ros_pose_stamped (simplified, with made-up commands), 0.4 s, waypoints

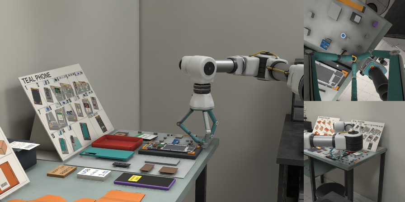R 475 -238 -10, -1 0 -100, -100 0 1, 14, tips 0 -13 166, 12 7 167, -12 6 168. Base. Camera 153 1343 476, 30 -93 -19, -95 -30 0
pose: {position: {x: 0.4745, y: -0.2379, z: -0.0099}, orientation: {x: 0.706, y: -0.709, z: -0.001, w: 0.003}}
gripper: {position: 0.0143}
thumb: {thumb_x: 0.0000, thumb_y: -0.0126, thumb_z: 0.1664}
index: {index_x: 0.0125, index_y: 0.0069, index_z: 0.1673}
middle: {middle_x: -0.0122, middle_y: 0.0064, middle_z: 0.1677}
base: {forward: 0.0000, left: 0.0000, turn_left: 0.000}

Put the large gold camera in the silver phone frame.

pose: {position: {x: 0.4898, y: -0.2255, z: 0.0108}, orientation: {x: 0.706, y: -0.708, z: -0.001, w: 0.002}}
gripper: {position: 0.0000}
thumb: {thumb_x: 0.0000, thumb_y: -0.0046, thumb_z: 0.1623}
index: {index_x: 0.0031, index_y: 0.0014, index_z: 0.1619}
middle: {middle_x: -0.0026, middle_y: 0.0010, middle_z: 0.1622}
